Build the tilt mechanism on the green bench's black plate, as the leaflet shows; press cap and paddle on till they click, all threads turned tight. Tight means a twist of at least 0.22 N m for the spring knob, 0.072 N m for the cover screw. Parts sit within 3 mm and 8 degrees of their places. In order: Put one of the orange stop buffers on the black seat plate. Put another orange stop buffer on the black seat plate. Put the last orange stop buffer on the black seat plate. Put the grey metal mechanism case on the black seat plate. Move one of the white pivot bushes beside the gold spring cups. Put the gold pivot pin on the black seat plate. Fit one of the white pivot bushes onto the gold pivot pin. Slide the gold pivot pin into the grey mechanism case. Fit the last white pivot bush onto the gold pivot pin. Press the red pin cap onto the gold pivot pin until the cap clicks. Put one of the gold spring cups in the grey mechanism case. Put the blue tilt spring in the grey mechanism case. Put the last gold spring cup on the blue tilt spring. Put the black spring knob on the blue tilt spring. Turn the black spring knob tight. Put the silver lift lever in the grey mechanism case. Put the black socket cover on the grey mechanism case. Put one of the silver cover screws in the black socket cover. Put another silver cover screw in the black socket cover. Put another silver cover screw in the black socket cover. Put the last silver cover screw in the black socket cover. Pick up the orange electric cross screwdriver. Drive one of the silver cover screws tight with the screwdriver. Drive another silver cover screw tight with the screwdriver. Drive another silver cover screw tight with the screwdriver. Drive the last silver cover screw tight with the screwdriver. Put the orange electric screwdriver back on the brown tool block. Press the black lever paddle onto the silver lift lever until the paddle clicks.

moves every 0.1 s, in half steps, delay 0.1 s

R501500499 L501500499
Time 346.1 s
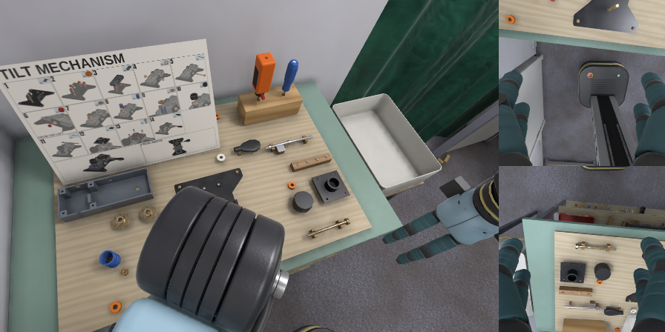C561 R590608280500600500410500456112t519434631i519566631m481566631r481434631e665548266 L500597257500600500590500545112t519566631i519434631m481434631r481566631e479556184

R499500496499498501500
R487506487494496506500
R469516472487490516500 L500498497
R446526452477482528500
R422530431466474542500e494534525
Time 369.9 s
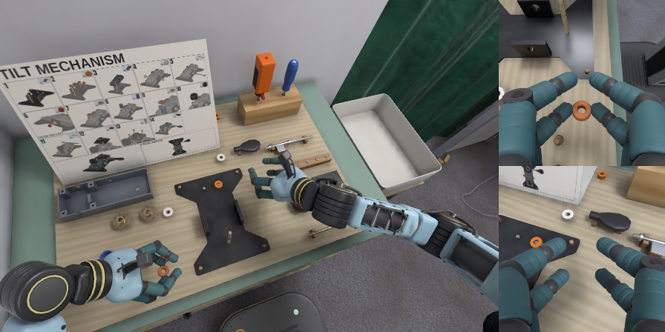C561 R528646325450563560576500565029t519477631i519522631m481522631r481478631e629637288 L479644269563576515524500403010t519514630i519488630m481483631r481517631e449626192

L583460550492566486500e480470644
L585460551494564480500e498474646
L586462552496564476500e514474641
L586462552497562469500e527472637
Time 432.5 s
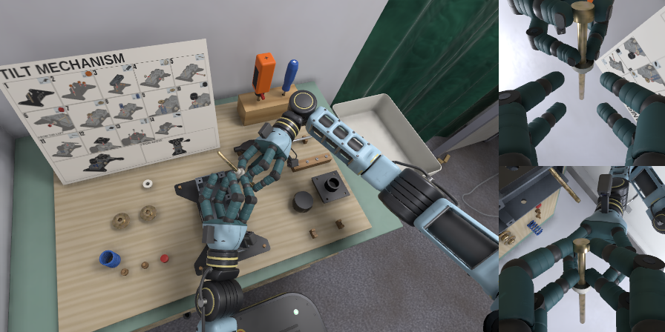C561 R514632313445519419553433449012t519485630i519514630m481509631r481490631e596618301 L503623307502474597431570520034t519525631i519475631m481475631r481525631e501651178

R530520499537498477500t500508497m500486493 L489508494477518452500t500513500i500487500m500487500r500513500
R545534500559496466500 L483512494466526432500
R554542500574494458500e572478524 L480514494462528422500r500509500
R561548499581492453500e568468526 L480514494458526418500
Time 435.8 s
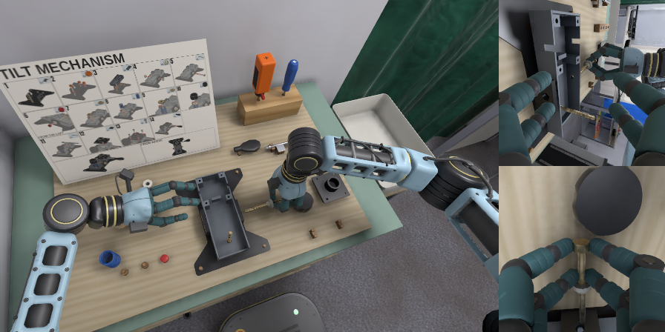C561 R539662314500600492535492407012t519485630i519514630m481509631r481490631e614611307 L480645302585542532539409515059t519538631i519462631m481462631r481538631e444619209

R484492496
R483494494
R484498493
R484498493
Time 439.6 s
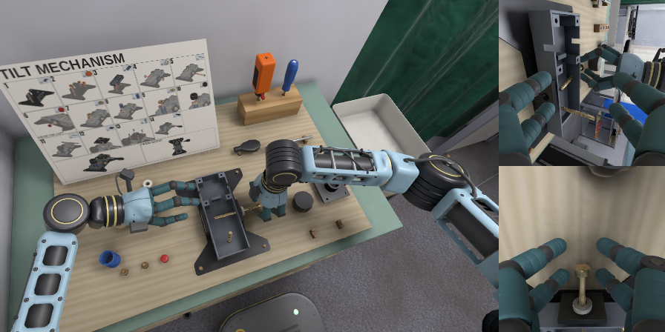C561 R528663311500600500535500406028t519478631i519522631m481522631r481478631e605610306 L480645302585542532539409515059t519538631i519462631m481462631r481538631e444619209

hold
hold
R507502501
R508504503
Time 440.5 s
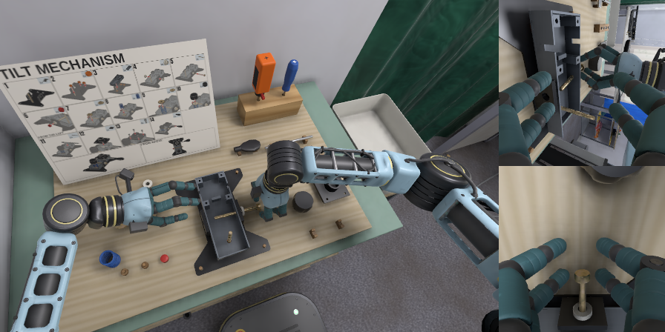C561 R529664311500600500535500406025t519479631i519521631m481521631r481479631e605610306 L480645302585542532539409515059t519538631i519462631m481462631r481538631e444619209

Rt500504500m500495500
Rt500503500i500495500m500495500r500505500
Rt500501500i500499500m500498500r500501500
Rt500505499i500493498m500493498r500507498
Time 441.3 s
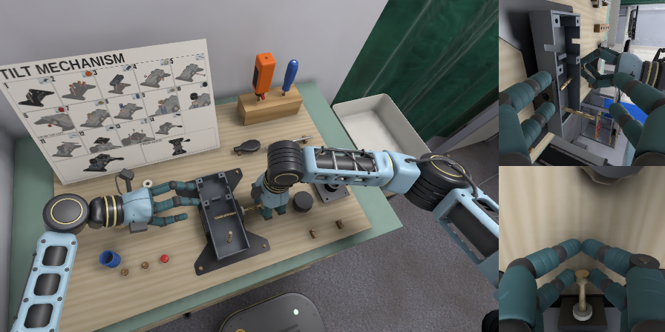C561 R529664311500600500535500406000t519493628i519505627m481514630r481486630e605610306 L480645302585542532539409515059t519538631i519462631m481462631r481538631e444619209

Rt500495502i500507503m500497499r500503499
Rt500494502i500508502m500498499r500502499
Rt500496501i500506502r500502499
Rt500501499i500498499m500492496r500508497
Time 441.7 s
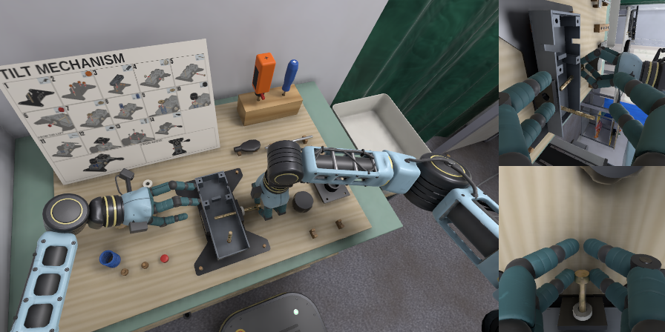C561 R529664311500600500535500406007t519488630i519512629m481515631r481485630e605610306 L480645302585542532539409515059t519538631i519462631m481462631r481538631e444619209

Rt500507497i500490496m500485494r500515494
Rt500511495i500483492m500479490r500521490
Rt500509496m500479490r500521490
R501498499t500504499i500493497m500483493r500517493
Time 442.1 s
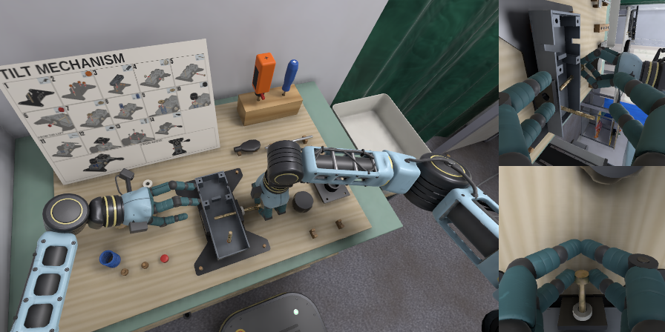C561 R529664311500600500535500406000t519493627i519505627m481514630r481486630e605610306 L480645302585542532539409515059t519538631i519462631m481462631r481538631e444619209

R501494499t500497502i500504502m500493498r500507498
R500490497t500494503i500509503m500498500r500502500
R500486497m500498499
R500488497t500498500i500503501m500495498r500505498
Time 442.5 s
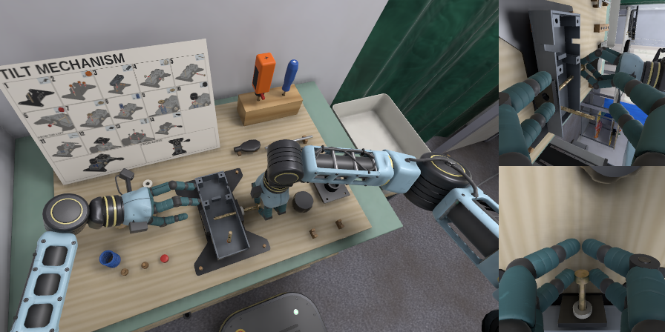C561 R529662311500600500535500406006t519489630i519511629m481515631r481485631e605610306 L480645302585542532539409515059t519538631i519462631m481462631r481538631e444619209

Rt500505497i500493497m500488495r500512495
Rt500508496i500488495m500484493r500516493
Rt500509496i500486494m500482492r500518492
Rm500482492r500519492
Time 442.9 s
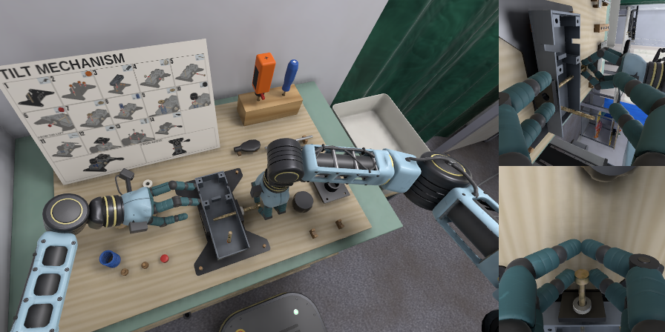C561 R529662311500600500535500406000t519493627i519505627m481514630r481486630e605610306 L480645302585542532539409515059t519538631i519462631m481462631r481538631e444619209

Rt500500501i500499500m500490496r500510496
Rt500494503i500508503m500498500r500502500
Rr500502499
Rt500497500i500505501m500496498r500504498 L501498499501500501500t500496500i500504500m500504500r500496500
Rt500504498i500495498m500489496r500511496 L489502508511494517500t500488500i500512500m500512500r500488500
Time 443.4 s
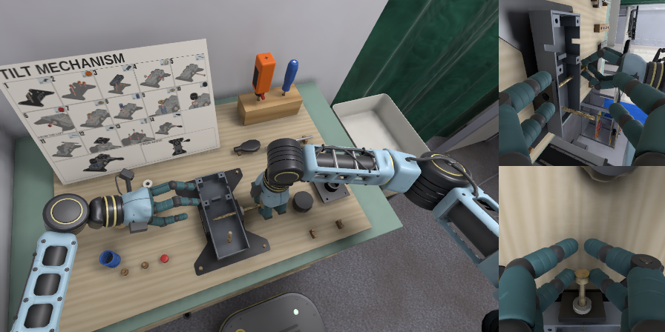C561 R529662311500600500535500406007t519488630i519511629m481515631r481485630e605610306 L480645302585542532540409515058t519537631i519463631m481463631r481538631e444619209

Rt500509496i500488494m500483492r500516493 L470508521525484540500t500488500i500512500m500512500r500488500
Rt500511495i500484492m500479490r500521490 L452514534542476562500t500498500i500504500m500504500r500496500
Rt500507497i500489495m500481491r500519491 L438518542554468579500t500489497i500517496m500517496r500483496
Rt500501500i500497499m500488495r500513495 L429520548561466589500t500498499i500503499m500503499r500497499
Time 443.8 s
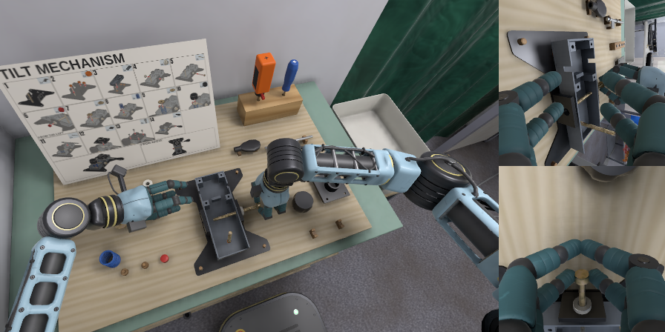C561 R529662311500600500535500406000t519494627i519505626m481514630r481486630e605610306 L472648308564557551565424504037t519527631i519474631m481474631r481526631e442616203

Rt500494502i500508503m500498499r500503499 L425522549562464593500t500489497i500515496m500515496r500485496
Ri500508503r500502500 L429522548562466591500t500502502i500496502m500496502r500503502
Ri500505502m500496499r500504499 L438518548561470586500t500502502r500504502e514528480
Rt500504499i500495498m500488496r500511496 L449514542555474578500i500493502m500493502e538574487
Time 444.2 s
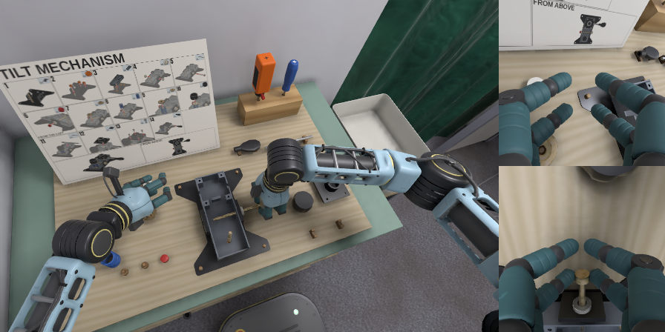C561 R529662311500600500535500406007t519488629i519511629m481515630r481485631e605610306 L457653317517556581595469501028t519523631i519479631m481479630r481521630e441614197

Rt500511496i500485493m500480491r500520491 L456512535548476565500
Rt500512495i500483492m500478490r500522490 L466510523532480547500
Rt500507496i500489494m500480490r500521490 L480508511518488527500
Rt500499500i500499500m500489496r500511496
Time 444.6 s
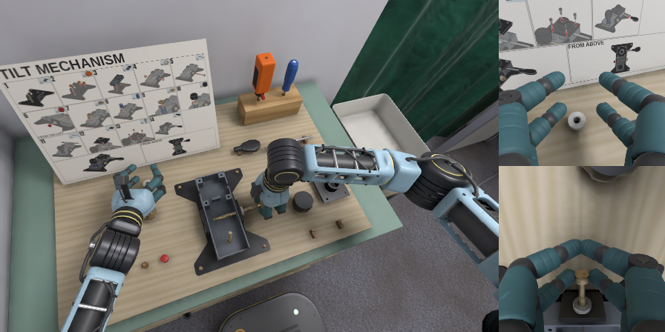C561 R529662311500600500535500406000t519494627i519505627m481514630r481486630e605610306 L450654323493539592600499508032t519524631i519476631m481476631r481524631e449627196

Rt500493502i500509503m500498499r500502499
hold
Rt500496502i500506502r500503499
Rt500504499i500495498m500489496r500511496
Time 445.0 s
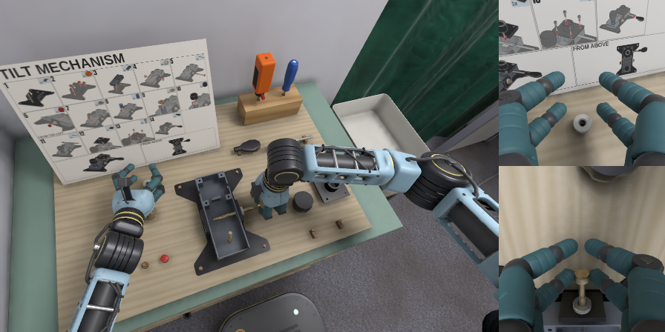C561 R529662311500600500535500406009t519488629i519512629m481515630r481485631e605610306 L450654323492538592600501509032t519524631i519476631m481476631r481524631e450628196

Rt500511496i500485493m500481492r500520491
Rt500512495i500482492m500478490r500522490
Rt500507497i500489495m500480491r500520491
Rt500501499i500497498m500487494r500513494
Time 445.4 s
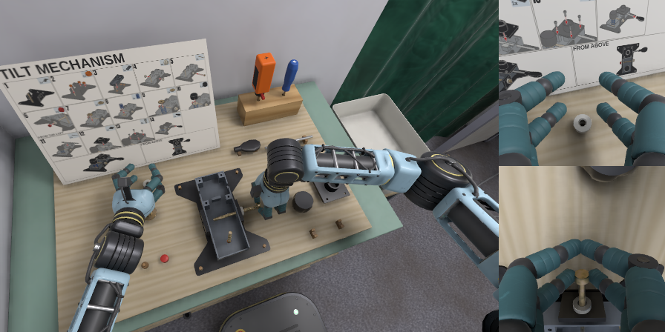C561 R529662311500600500535500406000t519493628i519505627m481514630r481486630e605610306 L450654323492538592600501509032t519524631i519476631m481476631r481524631e450628196

Rt500495502i500507503m500497499r500503499 L503508497501498499500
Rt500494502i500509503m500498499r500502499 L503526497
L504538496
Rt500502499i500498499m500491497r500509497 L503542497
Rt500508497i500488495m500483493r500517493 L503532497
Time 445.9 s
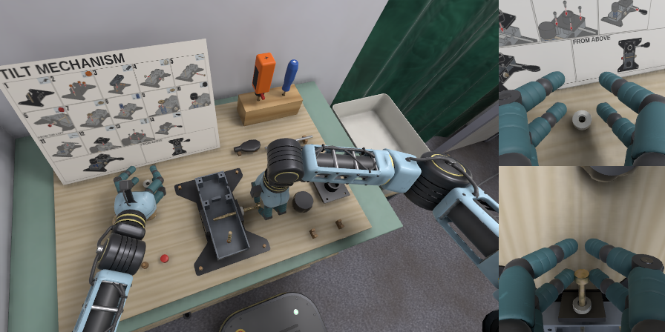C561 R529662311500600500535500406008t519488630i519512629m481515630r481485631e605610306 L450659323491537592600500510032t519524631i519476631m481476631r481524631e453632196

Rt500512495i500482492m500479490r500522490 L501518499
Rm500479490
Rt500503499i500494497m500484493r500517493
Rt500497501i500504501m500493497r500507497
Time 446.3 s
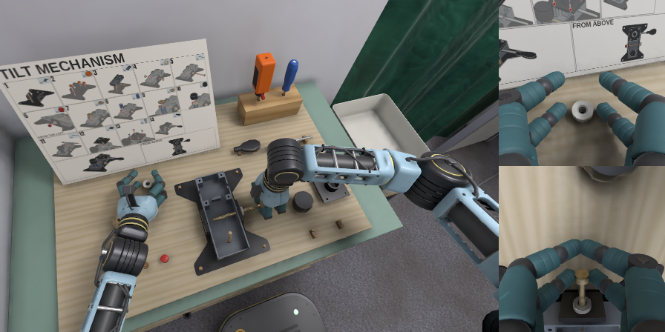C561 R529662311500600500535500406000t519493628i519505627m481514630r481486630e605610306 L450663323491537592600500510032t519524631i519476631m481476631r481524631e454633196

Rt500493502i500509503m500498499r500502499 Lt500494500i500505500m500505500r500495500
Rt500494502
Rt500501500i500499500m500491497r500509497 Lt500494500i500505500r500495500
Rt500508497i500489495m500483493r500517493 Lt500496500i500505500m500505500r500495500
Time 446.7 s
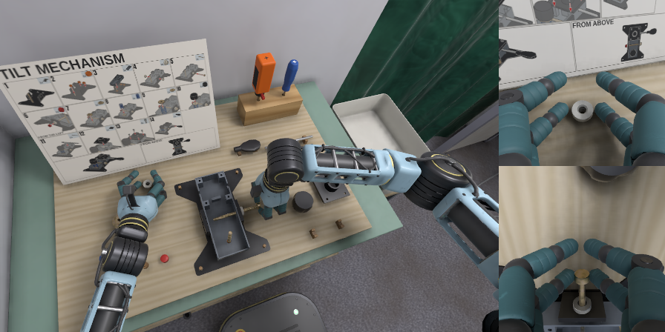C561 R529662311500600500535500406008t519488630i519512629m481515630r481485630e605610306 L450663323491537592600500510024t519519632i519479631m481479631r481520631e454633196

Rt500512495i500483492m500478490r500522490 Lt500497499i500503499m500502499r500497499
Rm500479490r500521490 Lt500495498i500507498m500507498r500493498
Rt500503499i500495498m500484493r500516493 L503486497t500499500i500502500m500503500r500498500
Rt500496502i500505502m500494498r500506498 L503466497t500501500r500498500
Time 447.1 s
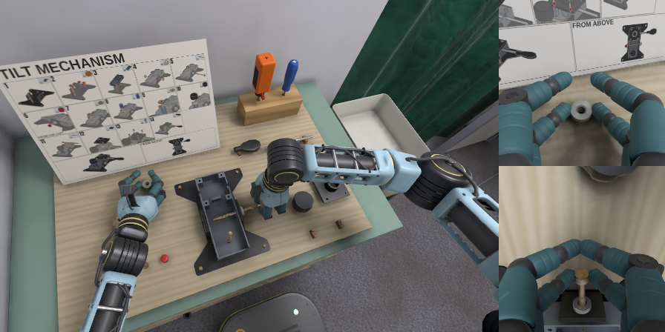C561 R529662311500600500535500406000t519493628i519505626m481514630r481486630e605610306 L450662323491537592600500510013t519514630i519485630m481482631r481518631e454632196

Rt500493502i500509503m500498499r500502499 L503460497t500502501m500503501r500497500
L501470499m500504500
Rt500501499i500499500m500492497r500508497 L503486500
Rt500508497i500489496m500484494r500516494 Lm500505499r500496499
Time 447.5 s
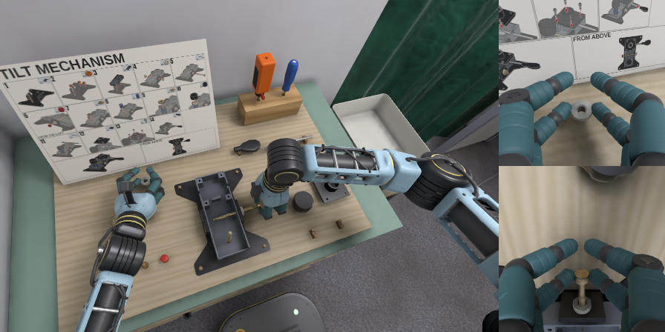C561 R529662311500600500535500406009t519487630i519512629m481515630r481485631e605610306 L450657322491537592600500510016t519516631i519484631m481482632r481518632e452631195

Rt500512495i500483492m500479490r500522490
Rm500479490 Lr500495499
Rt500503499i500495497m500484493r500516493 Lm500505498
Rt500497502i500505502m500494498r500506498 Lm500506498r500494499
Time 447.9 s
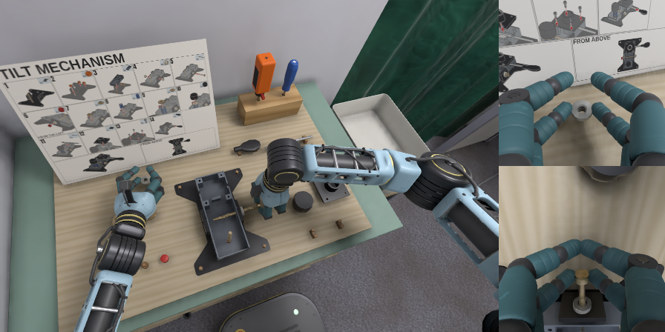C561 R529662311500600500535500406000t519493627i519505626m481514630r481486630e605610306 L450657323491537592600500510016t519516631i519484631m481482632r481518632e452631195

Rt500494502i500509503m500498499r500502499 Lr500494498
Rt500494502 Lm500506498
Rt500499500i500502501m500494498r500506498 Lr500493498
Rt500506498i500491497m500486495r500514495 Lr500493498
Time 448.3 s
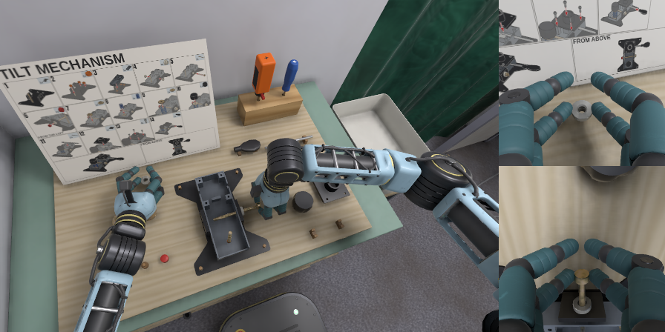C561 R529662311500600500535500406008t519488630i519512629m481515630r481485630e605610306 L450657323491537592600500510016t519516631i519484631m481483632r481518632e452631195

Rt500512495i500482492m500479490r500522490 Lm500507497
Rm500479490 L503490497499500501500r500493497
Rt500505497i500491495m500481491r500519491 L504470496496504510500r500492497
Rt500499500i500502500m500491496r500509496 L507454493490512521500e462450504
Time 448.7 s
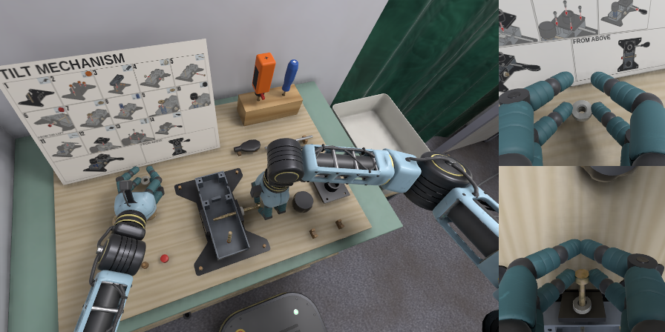C561 R529662311500600500535500406000t519493628i519505627m481514630r481486630e605610306 L450656322491538592600500510016t519516631i519484631m481483631r481518632e451630195

Rt500493503i500509503m500498500r500502500 L513464487482524541500m500508497r500492497e450428507
Rr500502499 L516482482474534557500r500492497
Rt500498501i500502501m500493498r500507498 L514498477472542565500
Rt500507497i500491496m500485494r500515494 L516502476472546568500r500491497
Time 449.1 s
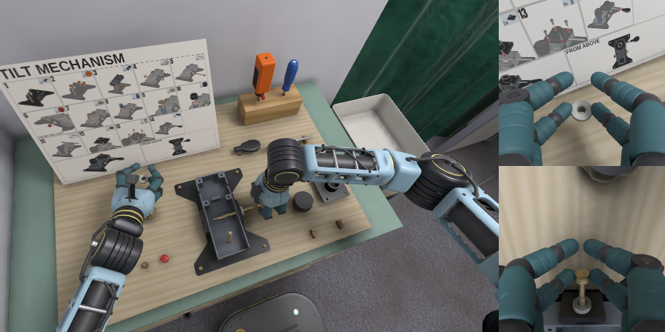C561 R529662311500600500535500406008t519488630i519512629m481515631r481485631e605610306 L452651320494546589596526493016t519516631i519484631m481483631r481517631e443617196

Rt500511495i500485493m500480491r500519491 L516502476472550565500m500509497
Rt500508496i500488494m500481491 L516502476473554564500
Rt500503498i500494497m500484492r500516492 L517502477474558562500
Rt500497502i500504502m500493498r500506498 L517502477474560559500r500490497
